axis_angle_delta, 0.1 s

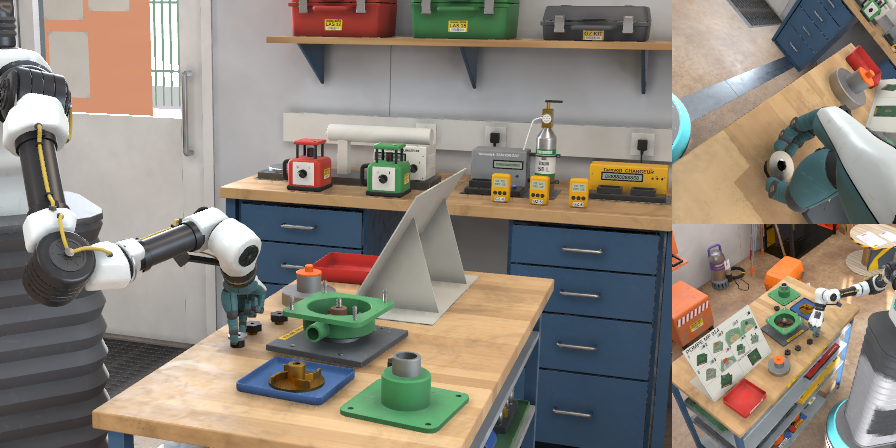R 332 -292 26, 0 0 -100, 50 86 0, 32, tips 15 23 124, 24 70 125, 6 72 125, -10 43 56, -22 41 51. Base. Camera -380 -1958 615, 48 86 -20, 87 -49 1

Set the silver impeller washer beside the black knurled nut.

position: 0.0 0.0 0.0; gripper: 4.8; thumb: 0.0 -0.8 0.0; index: 0.0 0.9 0.0; middle: 0.0 0.7 0.0; ring: 0.0 -0.1 0.3; little: 0.0 0.0 0.3
base: 0.0 0.0 0.0
